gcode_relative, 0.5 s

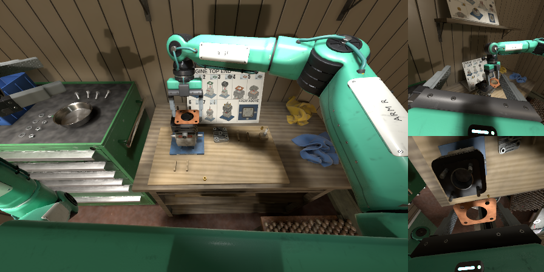R 547 84 268, -29 -2 -96, 6 -100 1, 88. L 416 352 481, 79 -61 -7, -61 -78 -10, 110. Base. Head 2 50. Camera 132 5 641, 64 3 -77, 4 -100 0

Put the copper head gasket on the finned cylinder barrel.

T1 G91 G1 X49.3 Y20.7 Z-11.8 A0.0 B-0.4 C-0.1 S83.9
